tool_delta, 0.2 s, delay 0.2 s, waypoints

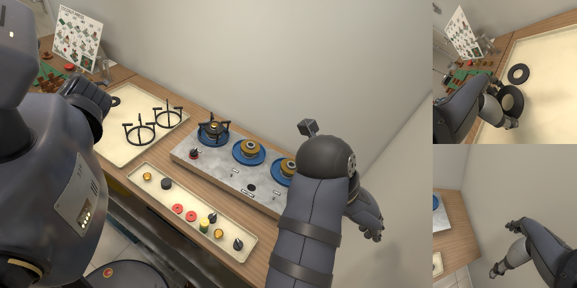R 270 439 244, 0 100 0, 100 0 6, 96, tips 15 -12 123, 21 106 124, 4 106 125, -13 107 122, -28 104 102. L -523 805 1032, 0 100 0, 19 0 -98, 55, tips 15 1 125, 15 -94 125, 6 -44 64, -10 -41 57, -22 -41 52. Base. Camera 871, 6 71 70, 100 -9 0

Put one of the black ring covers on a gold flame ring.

R499501501500500500500 L630566439500501531486t500484501i501516500m500499499r499497498l500499499 B500500500
